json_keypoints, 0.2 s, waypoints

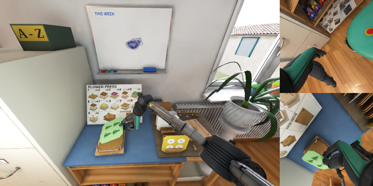R 533 71 942, -4 89 -45, 3 -45 -89, 0, tips 15 39 124, 24 52 126, 6 53 125, -10 43 56, -22 42 51. L 50 374 457, -34 19 -92, -94 -2 34, 96, tips 15 12 123, 21 -106 124, 4 -106 125, -13 -107 122, -28 -104 102. Base. Head -3 26. Camera 119 -5 1392, 87 -5 -50, -6 -100 0
{"right": {"points": [537.8, -36.0, 995.5, 532.4, 75.6, 950.8, 533.0, 66.7, 932.9], "thumb": [14.9, 39.2, 124.2], "index": [23.9, 51.9, 125.7], "middle": [6.1, 52.9, 125.0], "ring": [-9.9, 43.5, 55.6], "little": [-22.1, 41.9, 50.6]}, "left": {"points": [90.9, 351.5, 567.1, -4.4, 373.4, 476.6, 104.5, 375.3, 436.6], "thumb": [15.0, 12.0, 123.1], "index": [21.1, -105.7, 124.2], "middle": [4.0, -106.2, 125.3], "ring": [-12.5, -106.9, 121.5], "little": [-28.2, -104.4, 102.2]}, "base": [0.0, 0.0, 0.000], "head": [-0.059, 0.458]}

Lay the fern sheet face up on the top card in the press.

{"right": {"points": [536.4, -35.3, 988.5, 531.8, 76.8, 944.6, 532.2, 68.0, 926.7], "thumb": [16.8, 52.9, 119.5], "index": [21.9, 44.3, 122.8], "middle": [5.2, 47.0, 122.2], "ring": [-10.0, 43.7, 55.5], "little": [-21.7, 42.0, 50.5]}, "left": {"points": [90.9, 351.6, 567.1, -4.5, 373.5, 476.6, 104.4, 375.4, 436.7]}, "base": [0.1, 0.2, 0.000]}
